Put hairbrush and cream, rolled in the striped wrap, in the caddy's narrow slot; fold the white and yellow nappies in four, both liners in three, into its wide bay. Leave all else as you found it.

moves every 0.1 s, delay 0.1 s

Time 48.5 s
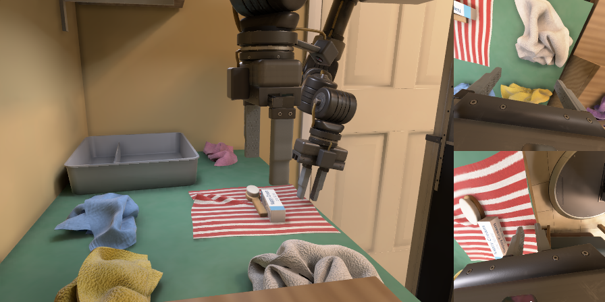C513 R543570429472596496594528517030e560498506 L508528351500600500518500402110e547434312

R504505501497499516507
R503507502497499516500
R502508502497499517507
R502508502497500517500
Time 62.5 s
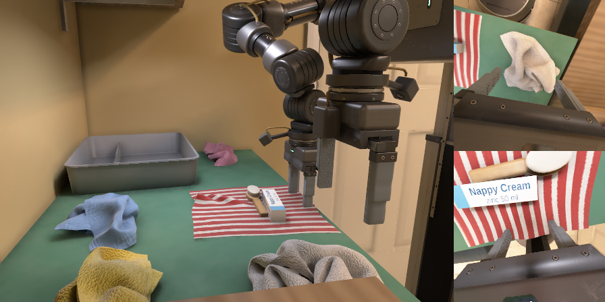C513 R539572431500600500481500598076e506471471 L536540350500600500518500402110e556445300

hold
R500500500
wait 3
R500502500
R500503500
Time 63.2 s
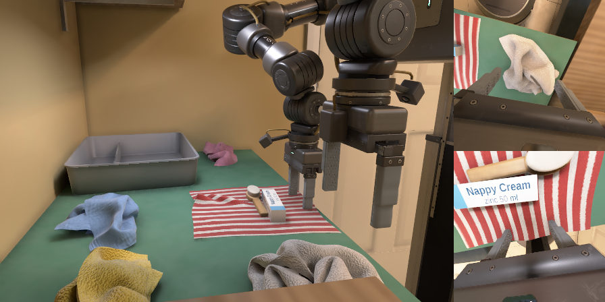C513 R539572430500600500481500598076e506472471 L537541350500600500518500402110e557446299

R500503501
R500503501
hold
hold
hold
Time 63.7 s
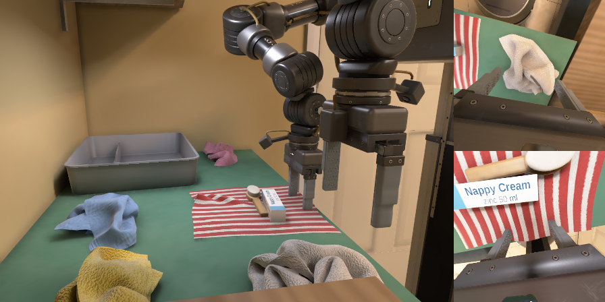C513 R539573430500600500481500598076e506473472 L537541350500600500518500402110e557446299

R500502500
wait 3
R500503501500500500494
hold
R500502500501500500494
hold
R500502501500500500497
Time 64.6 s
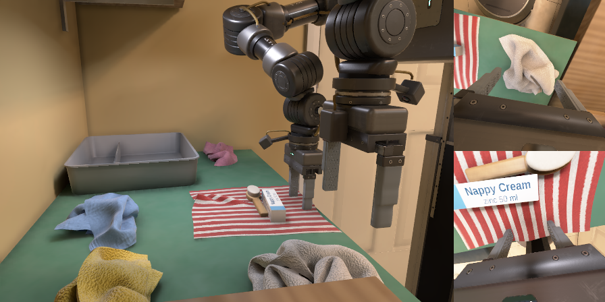C513 R539573430500600500482500598070e506473472 L537541350500600500518500402110e557446299

R500503501
hold
R500502501501500500496
R500502501500500500495
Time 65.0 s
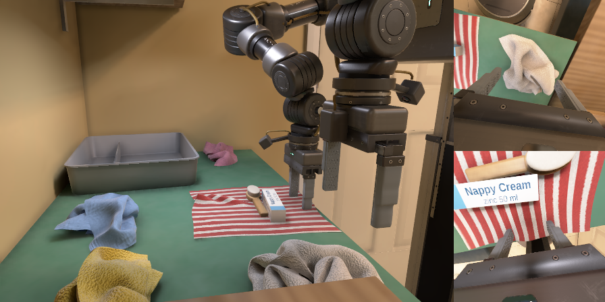C513 R539573430500600500482500598067e506473472 L537541350500600500518500402110e557446299

R500503501
hold
hold
R500502501501500500493
hold
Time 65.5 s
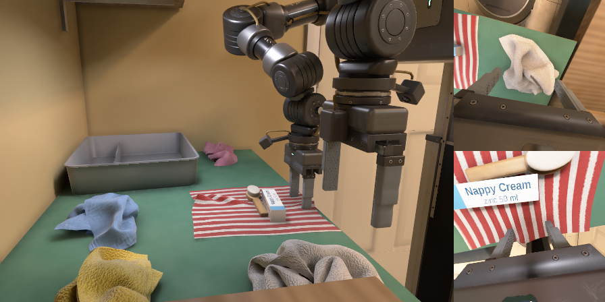C513 R539573430500600500482500598064e506473472 L537541350500600500518500402110e557446299

R500503501
R500503501500500500500
R500503501500500500494
hold
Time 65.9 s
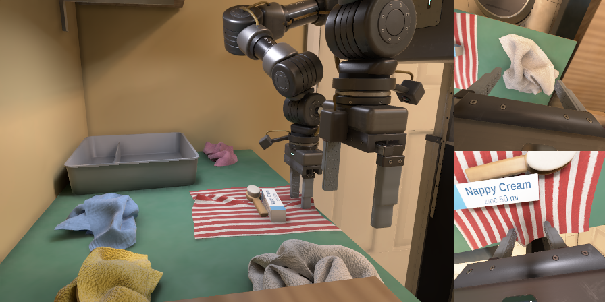C513 R539573430500600500482500598052e506473472 L537541350500600500518500402110e557446299

R500502501
hold
R500503501500500500493
hold
hold
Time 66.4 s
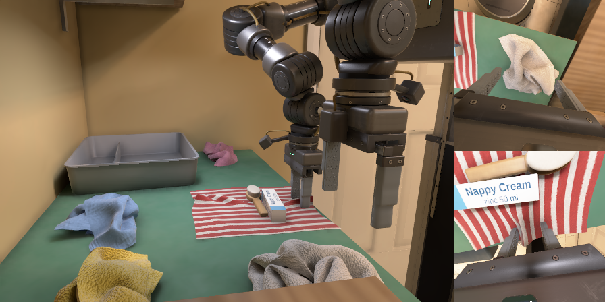C513 R539573430500600500482500598045e506473472 L537541350500600500518500402110e557446299

R500502501
R500502501501500500493
R500503501
hold
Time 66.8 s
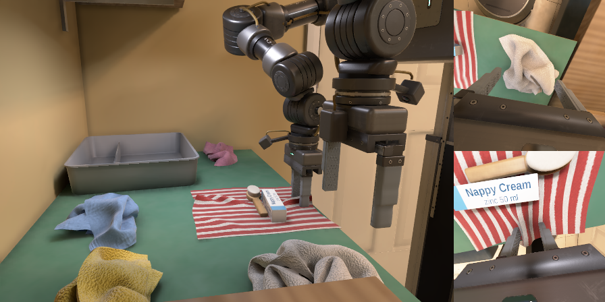C513 R539573430500600500482500598038e506473472 L537541350500600500518500402110e557446299

hold
R500502501500500500494
hold
R500503501500500500497
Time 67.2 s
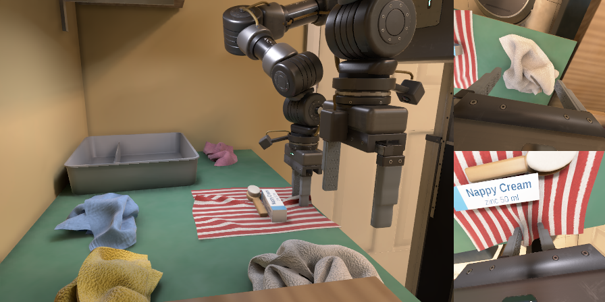C513 R539573430500600500482500598033e506473472 L537541350500600500518500402110e557446299

hold
R500503501500500500495
hold
R500502501
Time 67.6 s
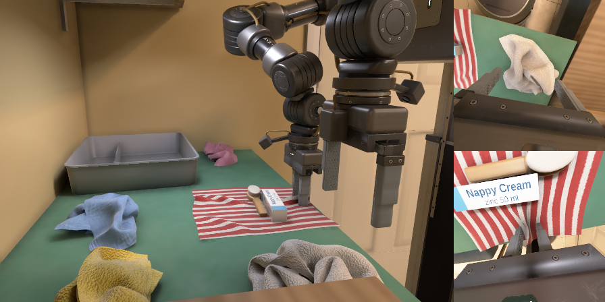C513 R539573430500600500482500598026e506473472 L537541350500600500518500402110e557446299

hold
R500503501500499500493
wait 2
R500502501
R500502501501500500493
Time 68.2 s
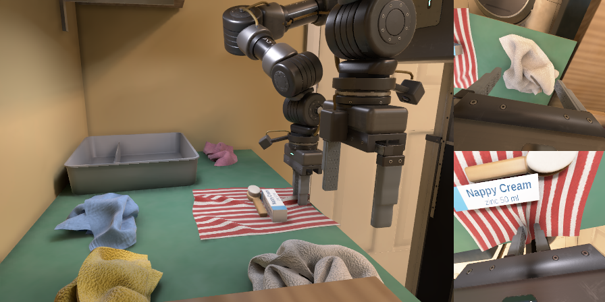C513 R539573430500600500481500598020e506473472 L537541350500600500518500402110e557446299

hold
R500503500
R500503501500500500497
R500503501500500500495
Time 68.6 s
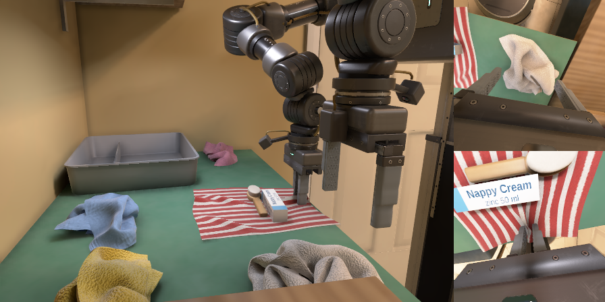C513 R539573430500600501481499598014e506473471 L537541350500600500518500402110e557446299

hold
hold
R500502502
hold
R500503501
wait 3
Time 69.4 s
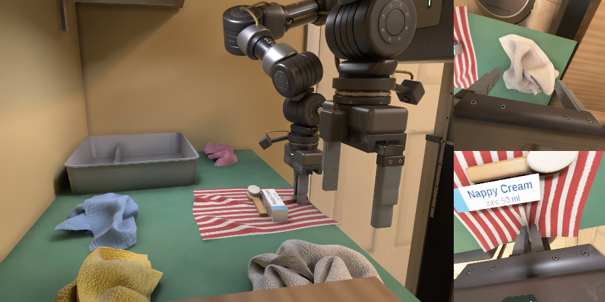C513 R539573430500600500481500598008e506473472 L537541350500600500518500402110e557446299

hold
R500502502
hold
R500503502
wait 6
R500502502
hold
R500503501
hold
hold
hold
hold
hold
R500502502
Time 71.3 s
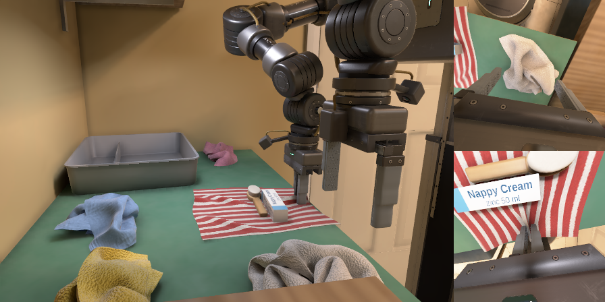C513 R539573430500600500481500598008e506473472 L537541350500600500518500402110e557446299

hold
hold
R500503502
hold
hold
hold
hold
hold
hold
hold
hold
R500502502
hold
R500503502
hold
hold
hold
hold
hold
hold
hold
hold
R500502502
hold
R500503502
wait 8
R500500501500500500500
hold
R500499501500500500495
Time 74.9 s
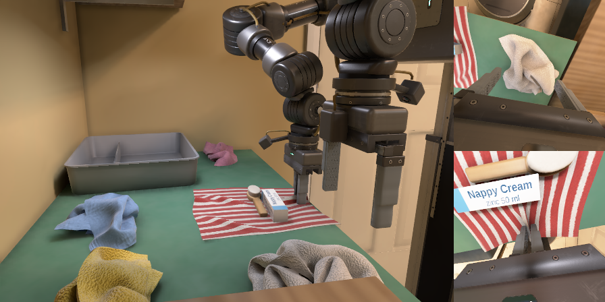C513 R539573430500600500481500598008e506473472 L537541350500600500518500402110e557446299

R500498501
hold
hold
hold
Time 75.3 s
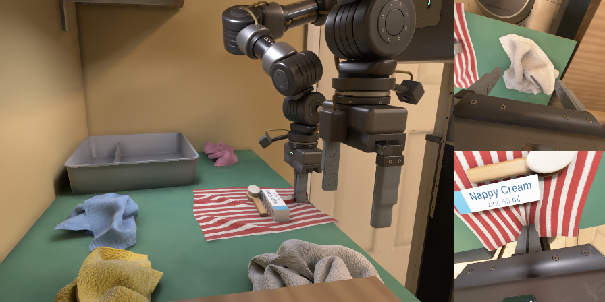C513 R539572430500600500481500598002e506473472 L537541350500600500518500402110e557446299

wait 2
R499496500501500499500
R498492500
R497487499501500498500
R496484499500500496500
R494482499501500494500
